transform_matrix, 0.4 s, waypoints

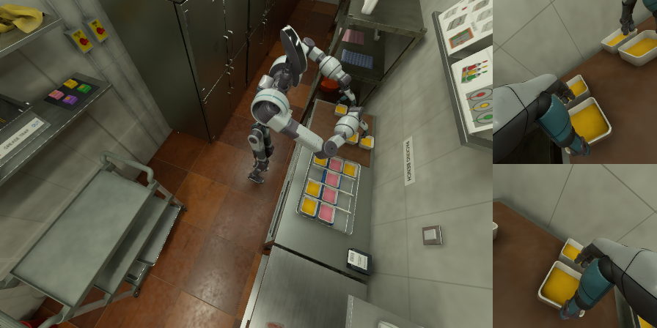R 725 221 96, 1 -1 -100, 100 -1 1, 107, tips 21 -6 153, 30 121 155, 6 121 155. L 591 521 97, 0 1 -100, -100 -1 0, 107, tips 21 6 153, 30 -121 154, 6 -122 154. Base. Camera 157 -1014 1288, -15 44 -89, 93 37 3
right matrix: 0.014 1.000 0.009 0.725 1.000 -0.014 -0.011 0.221 -0.011 0.010 -1.000 0.096; gripper: 0.107; thumb: 0.021 -0.006 0.153; index: 0.030 0.121 0.155; middle: 0.006 0.121 0.155
left matrix: 0.008 -1.000 0.005 0.591 -1.000 -0.008 0.008 0.521 -0.008 -0.005 -1.000 0.097; gripper: 0.107; thumb: 0.021 0.006 0.153; index: 0.030 -0.121 0.154; middle: 0.006 -0.122 0.154
base: 0.000 0.000 0.000

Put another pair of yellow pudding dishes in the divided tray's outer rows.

right matrix: 0.010 1.000 0.012 0.725 1.000 -0.010 -0.007 0.220 -0.007 0.012 -1.000 0.092; gripper: 0.106; thumb: 0.021 -0.007 0.153; index: 0.030 0.122 0.155; middle: 0.006 0.122 0.155
left matrix: 0.009 -1.000 0.005 0.591 -1.000 -0.009 0.011 0.520 -0.011 -0.005 -1.000 0.093; thumb: 0.021 0.007 0.153; index: 0.030 -0.122 0.154; middle: 0.006 -0.123 0.154
